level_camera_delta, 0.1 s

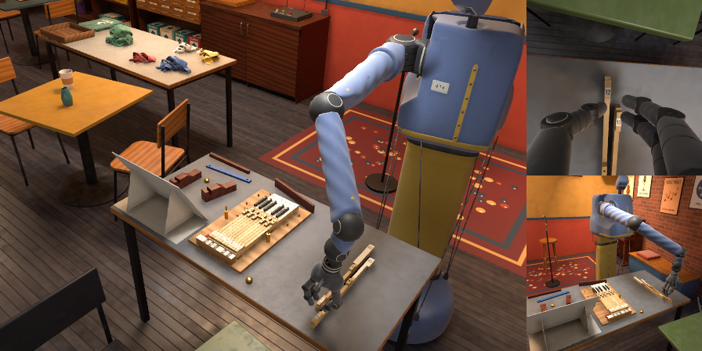R 217 1208 1071, -10 99 9, -77 -13 63, 23, tips 0 -23 177, 15 21 178, -15 22 178. Base. Camera 1293, 1 55 84, 100 -2 0

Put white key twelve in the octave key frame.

R497499487491500489501t500500500i500500500m500500500 B500500501
